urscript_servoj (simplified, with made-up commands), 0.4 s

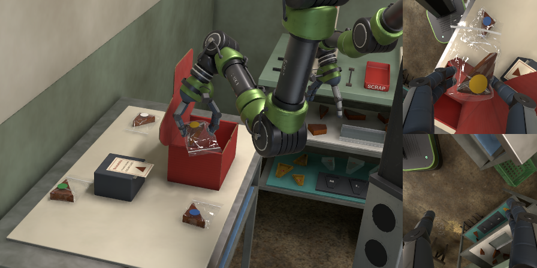R joints 18 39 38 -13 -115 -20, 575 -406 960, 0 0 -100, 100 0 0, 126, tips 0 -75 146, 12 74 147, -12 74 147. L joints -12 4 108 -37 -106 -115, 467 195 1055, -13 -4 -99, 38 92 -8, 55, tips 0 40 145, 12 -32 147, -12 -31 147. Torso joints 820. Base. Camera -826 1154 1849, 72 -54 -45, -57 -82 6
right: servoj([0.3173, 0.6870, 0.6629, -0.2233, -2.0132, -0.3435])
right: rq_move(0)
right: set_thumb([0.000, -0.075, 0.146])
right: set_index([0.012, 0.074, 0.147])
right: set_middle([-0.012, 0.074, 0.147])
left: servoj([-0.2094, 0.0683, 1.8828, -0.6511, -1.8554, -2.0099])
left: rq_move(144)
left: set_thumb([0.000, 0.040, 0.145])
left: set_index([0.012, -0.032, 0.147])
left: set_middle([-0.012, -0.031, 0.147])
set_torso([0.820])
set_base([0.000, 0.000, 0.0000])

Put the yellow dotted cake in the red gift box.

right: servoj([0.3176, 0.6842, 0.6685, -0.2232, -2.0155, -0.3446])
left: servoj([-0.3778, 0.2221, 1.6313, -0.6249, -1.5577, -2.1064])
left: rq_move(175)
left: set_thumb([0.000, 0.037, 0.145])
left: set_index([0.012, -0.029, 0.147])
left: set_middle([-0.012, -0.029, 0.147])
set_base([0.000, 0.000, -0.0001])
